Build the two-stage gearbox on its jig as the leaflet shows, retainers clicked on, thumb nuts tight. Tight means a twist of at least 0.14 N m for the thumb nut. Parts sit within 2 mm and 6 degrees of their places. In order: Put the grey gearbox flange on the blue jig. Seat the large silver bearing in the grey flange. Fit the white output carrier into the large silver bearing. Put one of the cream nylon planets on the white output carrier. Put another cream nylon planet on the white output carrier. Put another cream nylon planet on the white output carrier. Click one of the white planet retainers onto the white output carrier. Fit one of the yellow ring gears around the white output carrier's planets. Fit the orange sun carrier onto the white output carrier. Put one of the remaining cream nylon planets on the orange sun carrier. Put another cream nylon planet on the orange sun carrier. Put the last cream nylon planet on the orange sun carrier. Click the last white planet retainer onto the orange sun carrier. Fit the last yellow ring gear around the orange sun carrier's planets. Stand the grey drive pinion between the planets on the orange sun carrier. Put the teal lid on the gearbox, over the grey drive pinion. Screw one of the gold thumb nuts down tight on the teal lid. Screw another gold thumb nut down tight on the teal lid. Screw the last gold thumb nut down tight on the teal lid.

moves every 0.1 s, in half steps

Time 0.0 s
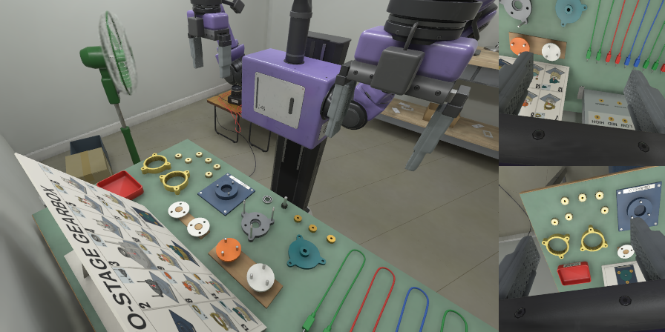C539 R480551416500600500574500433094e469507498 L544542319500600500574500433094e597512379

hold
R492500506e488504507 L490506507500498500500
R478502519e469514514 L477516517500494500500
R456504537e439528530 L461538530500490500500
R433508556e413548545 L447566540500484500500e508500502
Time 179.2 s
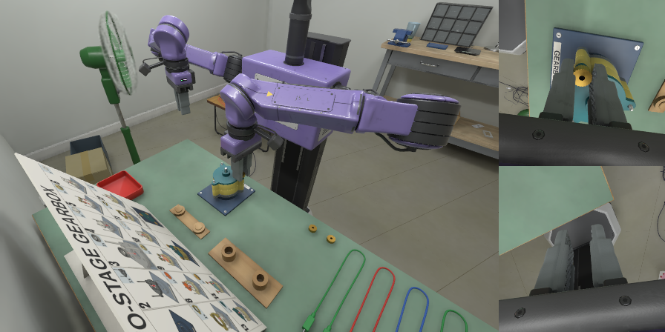C539 R454588431500600500448500585022e425557506 L501604372500600500424500435019e582549348

L500500500500648500500
L502502499500648500500e492554484
L502502499500648500500
L502502499500648500500e491554487
L500502500500648500500
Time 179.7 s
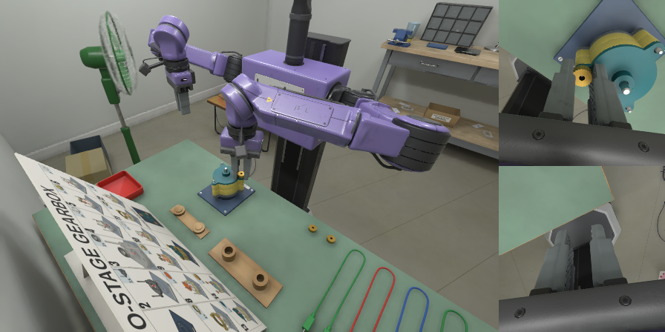C539 R454588431500600500448500585022e425557506 L501604372500600500404500530019e581559345

L500502500500648500500e486552491
L500502500500648500500
L500502500500648500500e484554495
L500502500500648500500
L500502500500648500500e485558497
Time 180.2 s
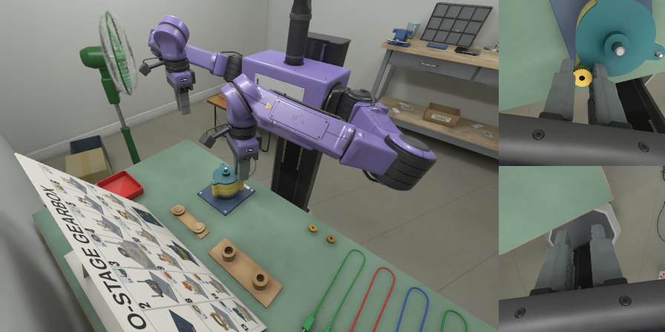C539 R454588431500600500448500585022e425557506 L501604372500600500474500597019e578569343

L500502500500648500500
L500502500500646500500
L500502500500636500500e481552503
L500502500500618500500
L500502500500582500500
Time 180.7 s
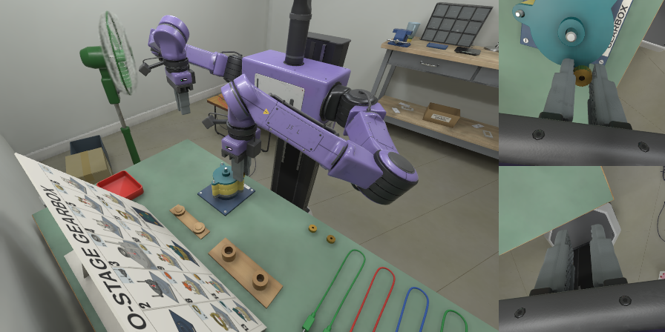C539 R454588431500600500448500585022e425557506 L501604372500600500564500577019e575579344

hold
hold
hold
hold
hold
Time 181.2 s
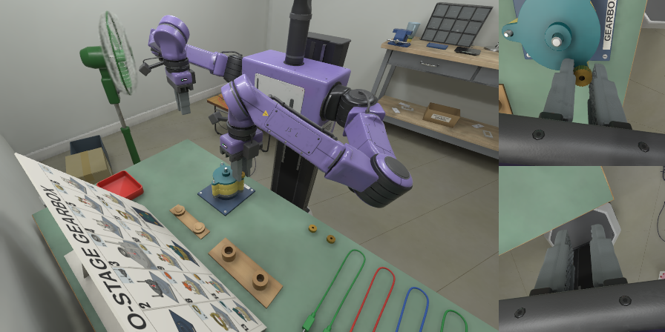C539 R454588431500600500448500585022e425557506 L501604372500600500578500562019e574581344

L500500500500468500515
L500500500500434500510
L500500500500396500500e513464495
L501498502500374500500
L501498502500360500500
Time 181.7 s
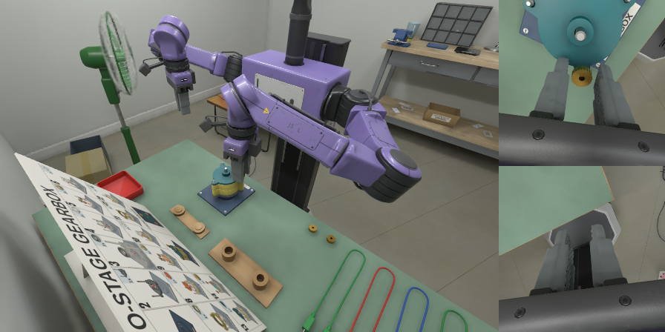C539 R454588431500600500448500585022e425557506 L501604372500600500535500594029e576576343

L500498500500356500500e518450499
L500500500501354502500
L500500500501354502500
L500500500500352500500e518450504
L500498500500352500500
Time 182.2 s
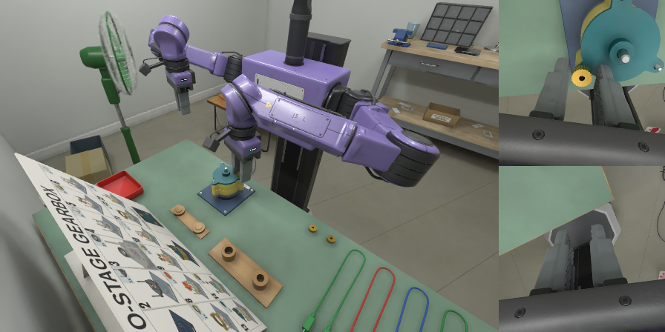C539 R454588431500600500448500585022e425557506 L501604372500600500440500580029e579565344

L500498500500352500500e511454508
L500498500500354500500
L502500499500354500500
L502500499500354500500e507454512
L500500500500352500500
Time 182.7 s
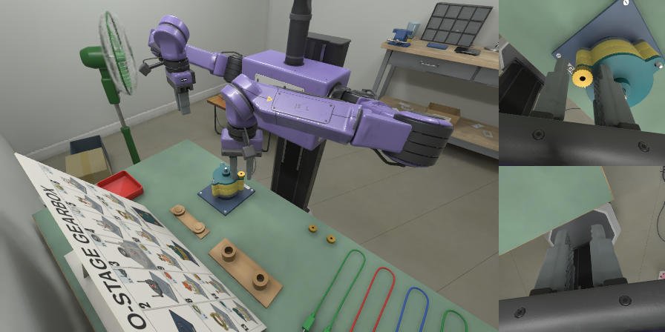C539 R454588431500600500448500585022e425557506 L501604372500600500400500502029e581555346

L500500500500352500500
L500500500500352500500e505452518
L500498500500354500500
L500498500500354500500e503454519
L500498500500354500500
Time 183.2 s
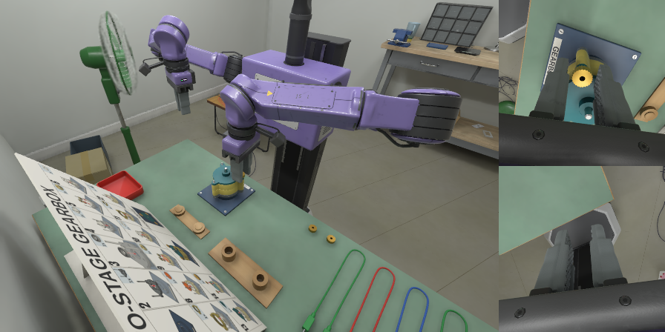C539 R454588431500600500448500585022e425557506 L501604372500600500454500411029e582546349

L500498500500352500500e502452524
L500500500500352500500
L500500500500354500500e500450530
L502500499500354500500
L502498499500354500500e498448535
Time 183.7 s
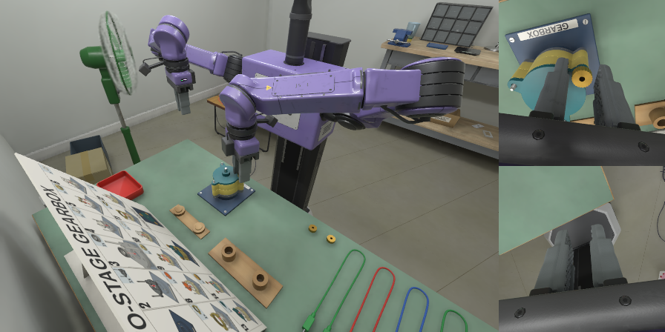C539 R454588431500600500448500585022e425557506 L501604372500600500541500409029e582536355

L500498500500354500500
L500498500500364500500e496452539
L500500500500382500500
L499500498500420500500
L500500500500456500500
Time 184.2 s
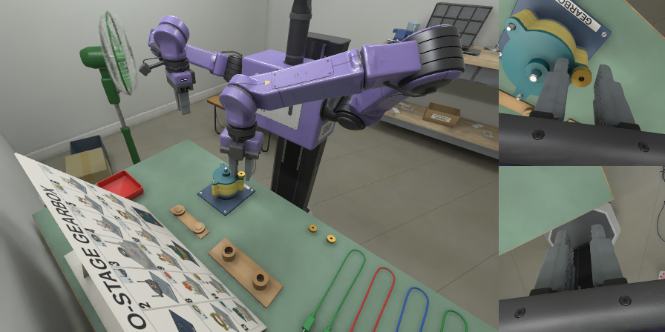C539 R454588431500600500448500585022e425557506 L501604372500600500597500476029e581526362

hold
hold
hold
hold
L500500500500532500480
L500500500500564500500e506528474
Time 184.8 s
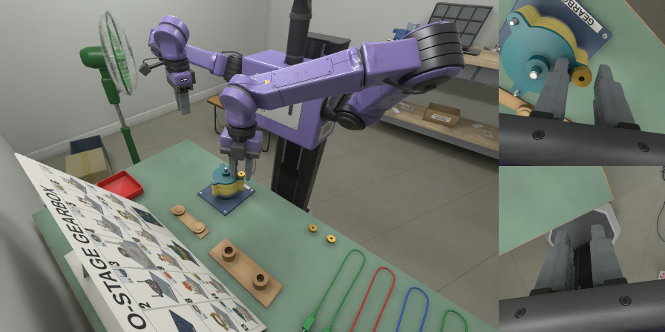C539 R454588431500600500448500585022e425557506 L501604372500600500598500480029e581526363

L500500500500600500500
L502500499501620502500e508552460
L500500500501634502500
L500500500500640500500e506556460
L500500500500642500500
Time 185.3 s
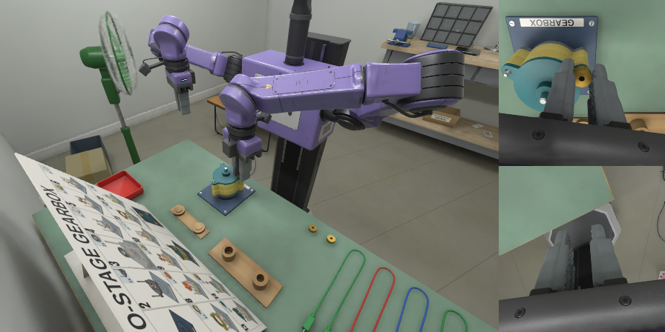C539 R454588431500600500448500585022e425557506 L501604372500600500553500415018e582534356

L500500500500642500500
L500500500500640500500e500552470
L500500500500642500500
L500500500500642500500
L500500500500642500500e496554475
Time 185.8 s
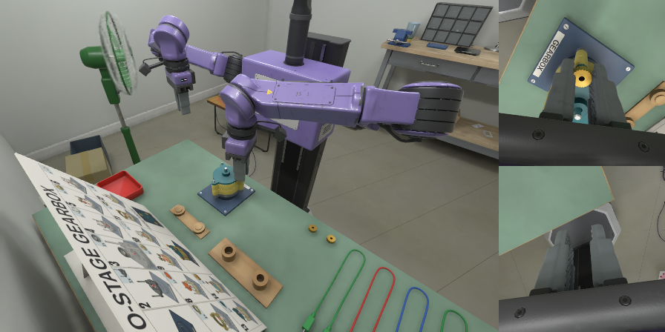C539 R454588431500600500448500585022e425557506 L501604372500600500460500409018e582544350

L500500500500642500500
L500500500500642500500
L500500500500642500500e493548483
L500502500500642500500
L500502500500642500500
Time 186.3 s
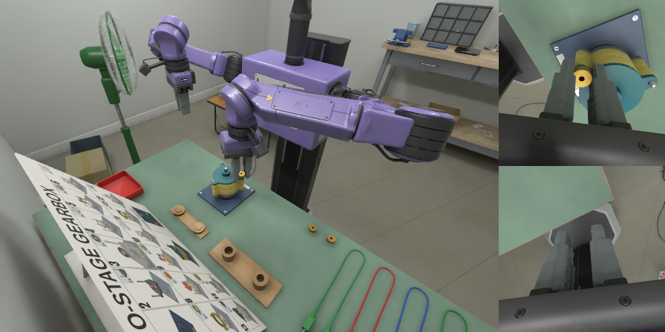C539 R454588431500600500448500585022e425557506 L501604372500600500402500482018e581554346

L500502500500642500500e493548488
L500500500500642500500
L500502500500642500500e490552490
L500502500500642500500
L503502501500642500500e487552493
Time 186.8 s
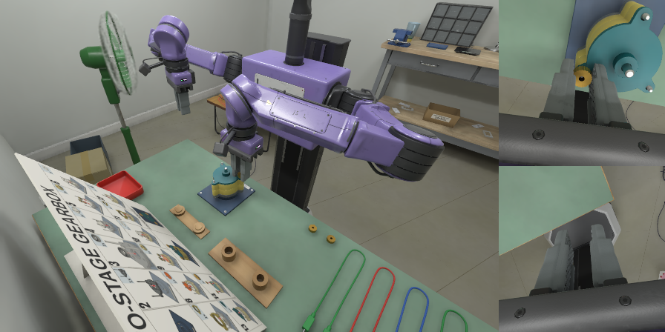C539 R454588431500600500448500585022e425557506 L501604372500600500429500571018e579563344

L503502501500642500500
L503502501500642500500e486556496
L503502501500642500500
L500502500500640500500
L500502500500632500500e485548501
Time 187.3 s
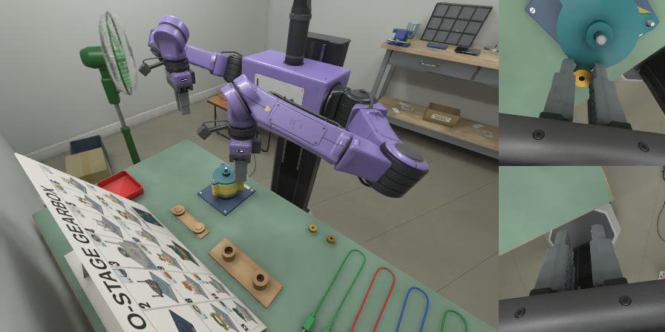C539 R454588431500600500448500585022e425557506 L501604372500600500517500598019e577573343

L500502500500616500500
L500502500500580500500
hold
hold
hold
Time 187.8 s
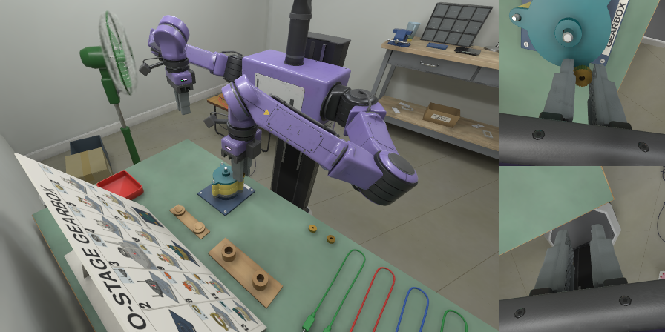C539 R454588431500600500448500585022e425557506 L501604372500600500564500577019e575578344

hold
hold
L501502502499516498500
L501502502499528498500
L501502502500528500500
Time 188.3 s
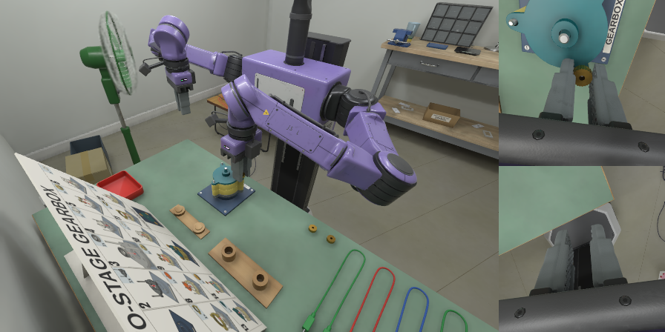C539 R454588431500600500448500585022e425557506 L501604371500600499570500571019e575579344

hold
hold
L501500502502504499500
hold
hold
hold
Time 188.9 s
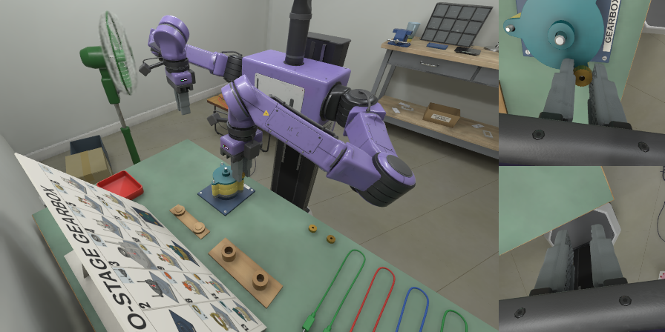C539 R454588431500600500448500585022e425557506 L501604372500600500574500567019e575579344

L501500502500502500514
L501500502500500500510
L500500500
hold
hold
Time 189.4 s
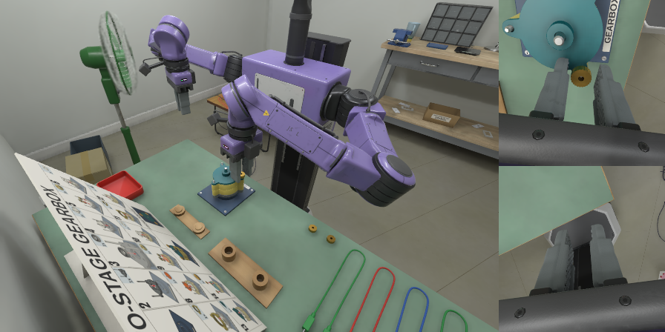C539 R454588431500600500448500585022e425557506 L501605372500600500574500567029e575579344

hold
hold
L500482500
L502464499500498500500e497476499
L511454492500486500500
L526456484500466500500
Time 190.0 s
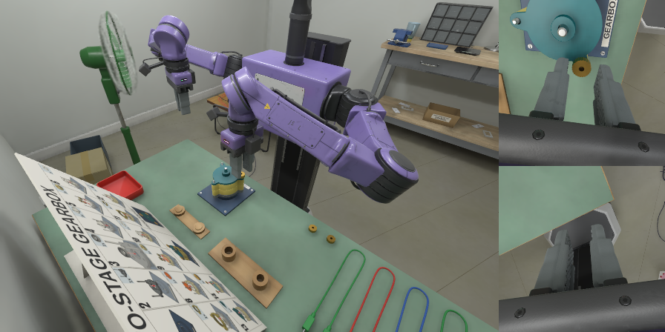C539 R454588431500600500448500585022e425557506 L502601371500600500573500568029e575577344

L551470468500440500500
L573486454500416500500
L590500443502400499500
L597510439502392499500e622490507
L598516438502390499500
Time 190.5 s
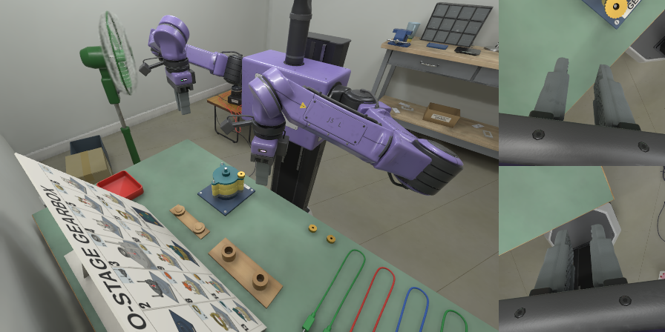C539 R454588431500600500448500585022e425557506 L515598363500600500527500596029e592570343

L598520438500390500500
L598524438499390498500
L597528439499388498500
L598530441499388498500
L594534443500392500500
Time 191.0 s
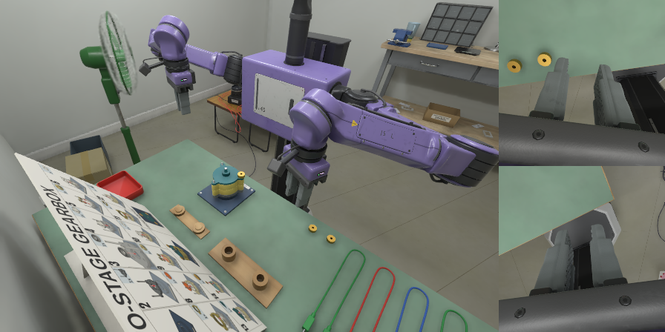C539 R454588431500600500448500585022e425557506 L536603349500600500447500585029e615570349

L582532449500406500500
L565530461502424499500
L540520474501450497500
hold
L506504494499490498500
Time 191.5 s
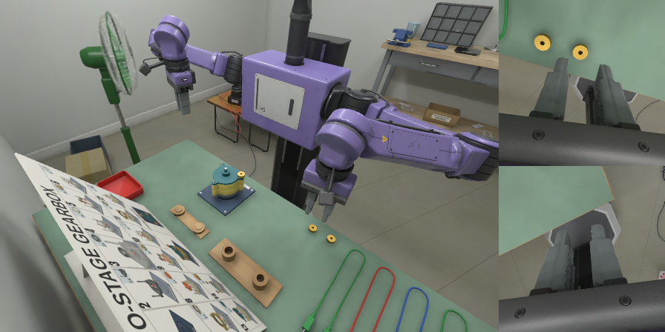C539 R454588431500600500448500585022e425557506 L546608343500600501417500555029e627572355

hold
hold
hold
L502522499500500500507
L502544499
L503558501
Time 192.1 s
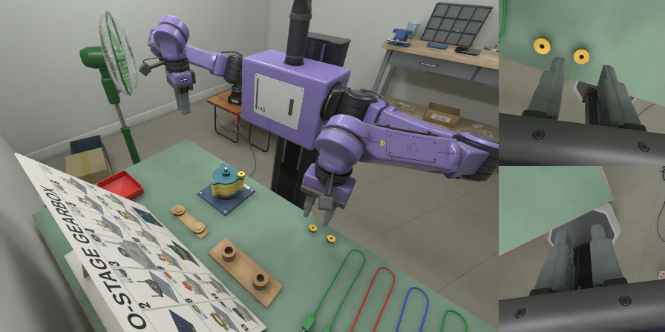C539 R454588431500600500448500585022e425557506 L547612343500600500416500555036e627573356

L503558501
L500552500
L500546500
L500538500
L500528500
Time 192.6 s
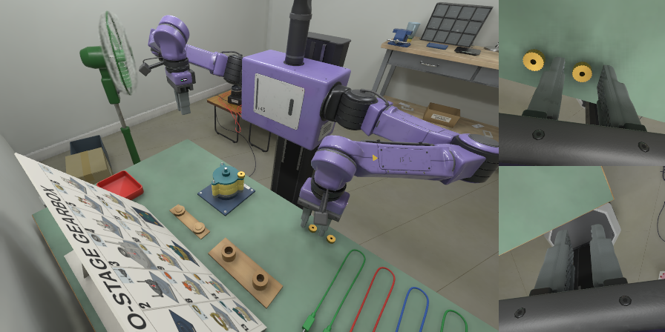C539 R454588431500600500448500585022e425557506 L547621343500600500416500555036e629574357

L500516500
hold
hold
hold
L500500500500500500464
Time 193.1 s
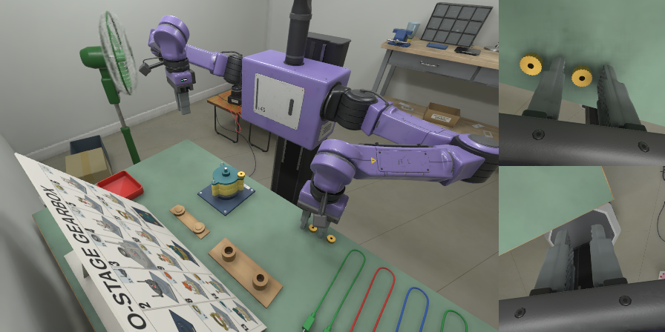C539 R454588431500600500448500585022e425557506 L547623343500600500416500555036e629575357

hold
hold
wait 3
L501482502500494500500
L497464504500482500500
L485450510498454501500
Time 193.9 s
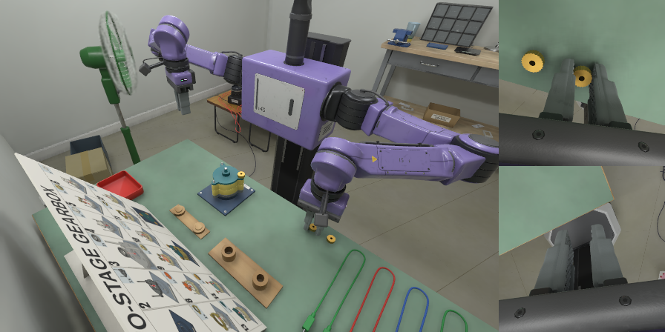C539 R454588431500600500448500585022e425557506 L547621343500600500415500552019e629574357

L474446519500426500500
L461448528500404500500e461490473
L452454533500394500500
L447460537500392500500
L446464538500390500500
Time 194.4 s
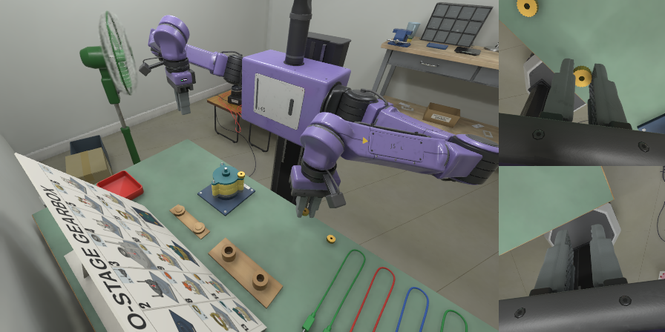C539 R454588431500600500448500585022e425557506 L539611348500600500400500495019e622572352

L444468539500390500500
L442470540500390500500
L440472541500390500500e440470478
L441474543501388502500
L441476543501388502500
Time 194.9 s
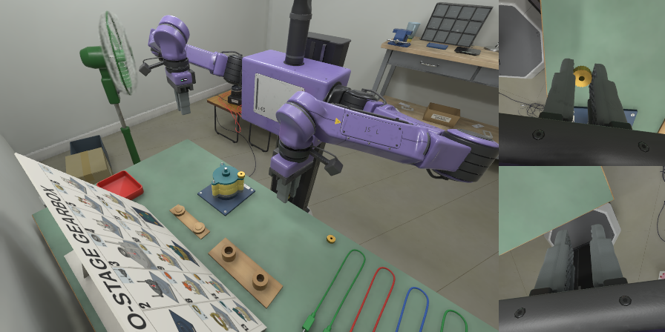C539 R454588431500600500448500585022e425557506 L528605356500600500430500428019e610566348

L441476543500388500500
L439478544500390500500
L439480544500390500500e436450498
L439482542500390500500e437450502
L439484544501390502500e438450506
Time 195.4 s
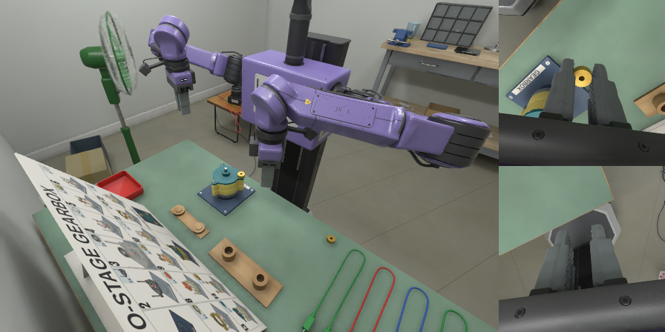C539 R454588431500600500448500585022e425557506 L516601364501600500499500400019e597556347

L439484544501390502500e438446511
L439486544501390502500e439444517
L439486544500388500500e437442522
L437488543500388500500e437440527
L437490543498388501500e436442532
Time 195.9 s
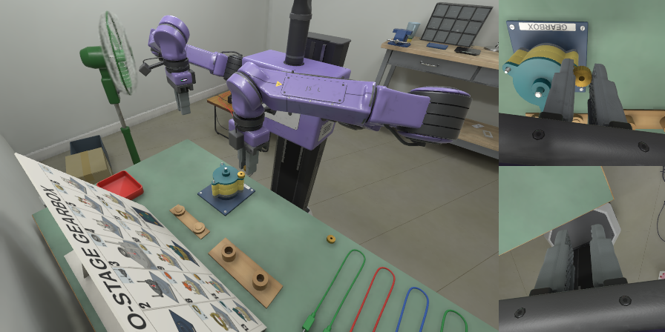C539 R454588431500600500448500585022e425557506 L504598373501600500568500427019e584544350

L438494545499390503500e438442538
L438498545499390503500e439444542
L439500542499392503500e439448546
L442504540501398502500e440454546
L449508536501410502500e447462542
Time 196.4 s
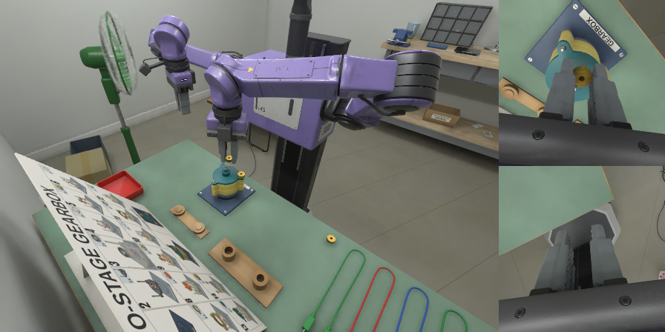C539 R454588431500600500448500585022e425557506 L492598381501600500600499492019e572533358

L466508525501436502500e464476531
hold
hold
L500500500500496500500
hold
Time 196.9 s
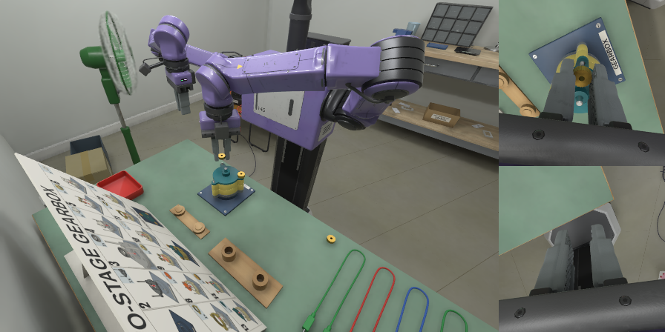C539 R454588431500600500448500585022e425557506 L488599384500600500598500520019e567530362

hold
L500510500
L501522502
L503528501
L500526500
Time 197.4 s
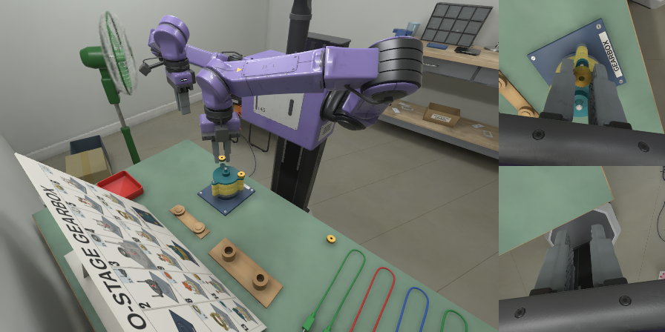C539 R454588431500600500448500585022e425557506 L488601385500600500598500520019e567531362

L500518500
L500510500
hold
hold
L502502499500532500500e500516487
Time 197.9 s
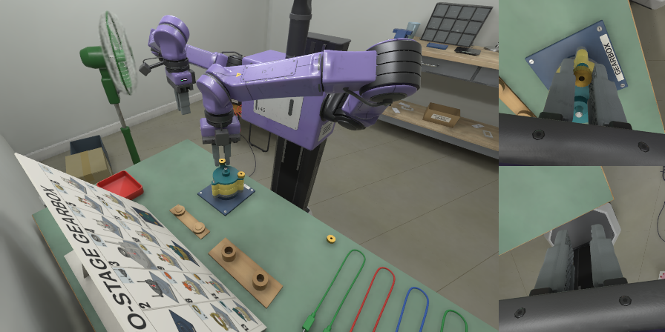C539 R454588431500600500448500585022e425557506 L487603384500600500598500520019e566531361

L501502497500564500500
L501502497500600500500e498544467
L501502497500622500500
L501502497500636500500e496560463
L501502497500642500500
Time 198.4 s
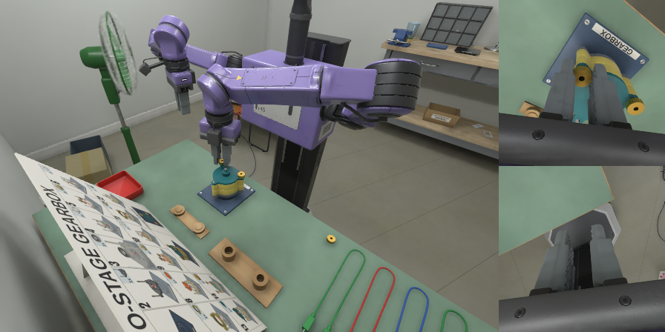C539 R454588431500600500448500585022e425557506 L488603384500600500595500468019e566538356

L499502498500644500500e492562468
L499502498500644500500
L499502498500644500500e493560474
L500502500500644500500e490562478
L500502500500644500500
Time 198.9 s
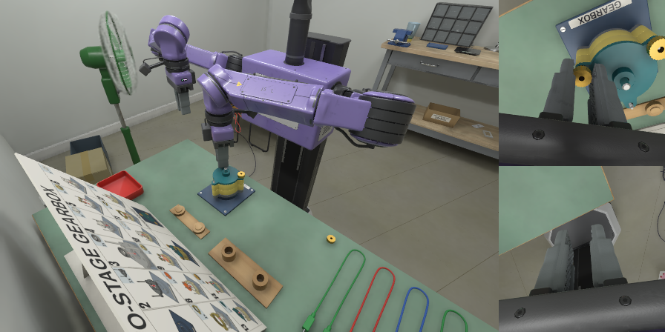C539 R454588431500600500448500585022e425557506 L488603384500600500516500401019e565550351

L500502500500644500500e489562483
L500502500500644500500
L500502500500644500500e489562488
L500502500500644500500
L500502500500644500500e486562494
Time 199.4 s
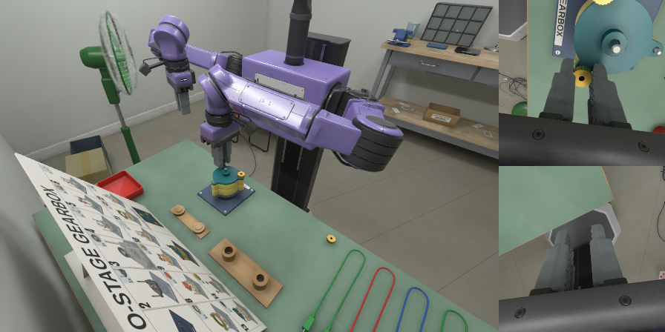C539 R454588431500600500448500585022e425557506 L488603384500600500434500425019e562561348

L500502500500644500500e482566496
L500502500500644500500
L500502500500644500500e480564501
L500502500500644500500
L500502500500644500500e488538502
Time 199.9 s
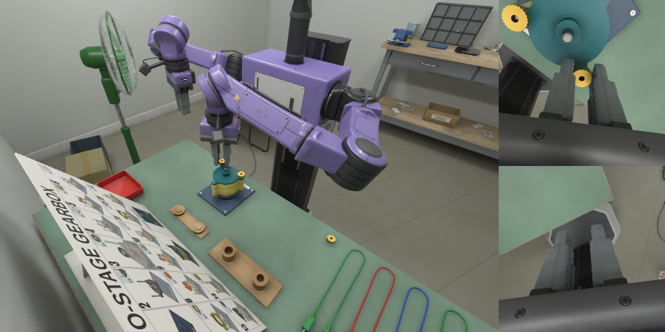C539 R454588431500600500448500585022e425556506 L488603384500600500403500524019e559573348

L500502500500644500500e494518501
L500502500500644500500e496508500
L500502500500644500500e498506501
L502502499500644500500e500504500
L502502499500642500500e502504499
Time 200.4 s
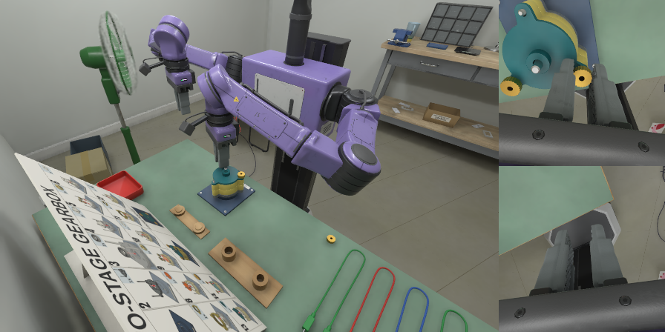C539 R454588431500600500448500585022e425557506 L487604384500600500457500590019e558576348

L502502499500632500500e500502500
L502502499500616500500
L502502499500580500500e500504500
hold
hold
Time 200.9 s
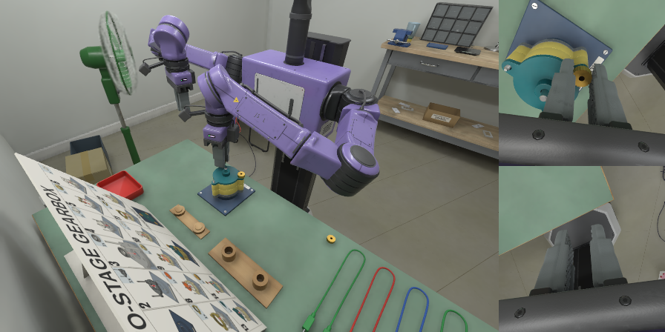C539 R454588431500600500448500585022e425557506 L487604384500600500535500594019e558577348

hold
hold
hold
L502500499499468498515
L502500499499436498510
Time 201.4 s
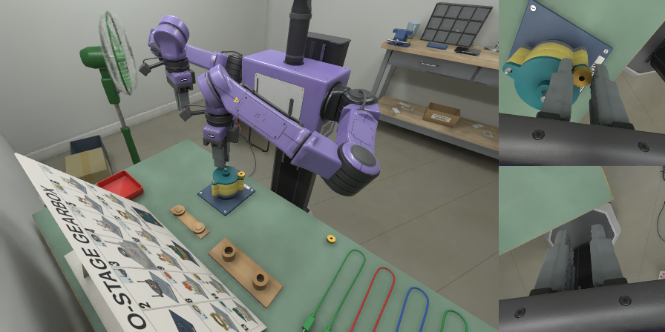C539 R454588432500600500448500585022e425557506 L487604384500600500537500593022e558577348

L502498499500400500500e510458497
L500498500500378500500
L500498500500366500500
L500500500500360500500e514444501
L500498500500360500500
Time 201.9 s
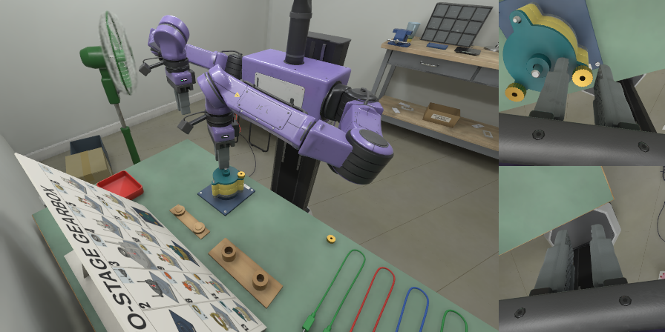C539 R454588431500600500448500585022e425557506 L488604384500600500467500594029e561566348

L500498500500358500500
L500498500500358500500e515442508
L500500500500358500500
L500500500500358500500e513448511
L500500500500360500500
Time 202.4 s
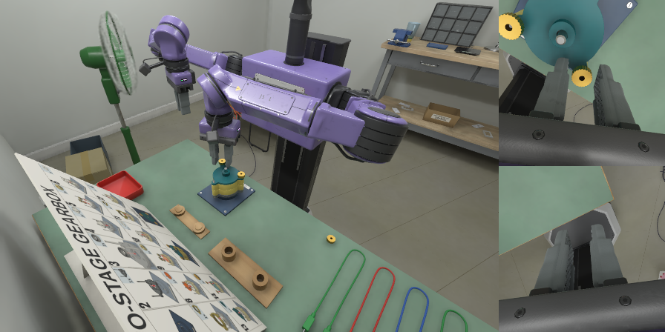C539 R454588431500600500448500585022e425557506 L488604384500600500404500526029e564555349

L500498500498360501500e511446517
L500498500498360501500
L502498499500358500500e509446520
L502500499500358500500
L500500500500358500500e507446526
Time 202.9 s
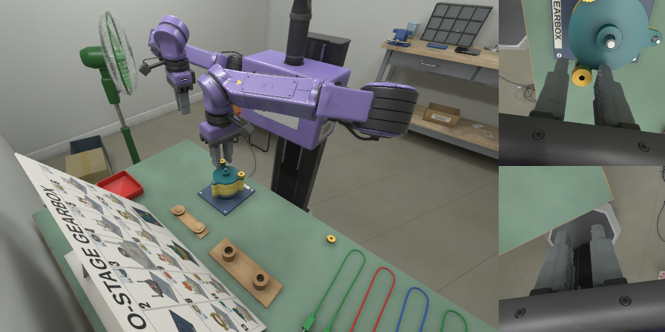C539 R454588431500600500448500585022e425557506 L488604384500600500430500429029e566544353

L500500500500358500500
L500498500500358500500e505446534
L499498498500358500500
L500498500500358500500e503446539
L500500500500358500500
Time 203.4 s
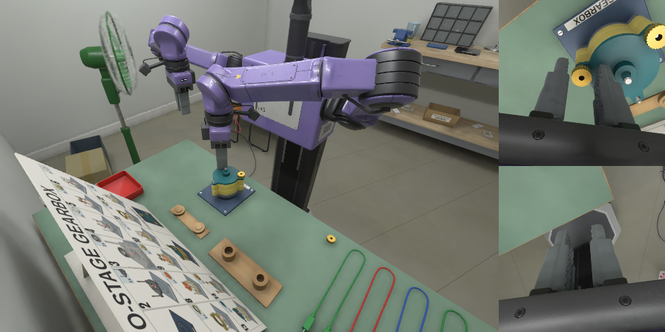C539 R454588431500600500448500585022e425557506 L488604384500600500510500400029e566533360

L500500500500360500500e500446547
L500500500500362500500
L500498500500370500500e500452550
L500498500498386501500
L502498499498422501500
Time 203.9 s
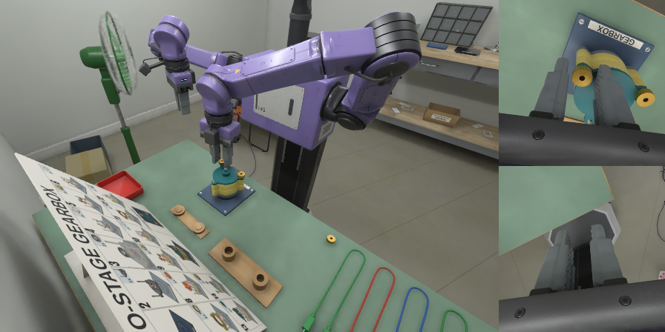C539 R454588431500600500448500585022e425557506 L488604384500600500590500456029e566522370

hold
L502500499500484500500
hold
hold
hold
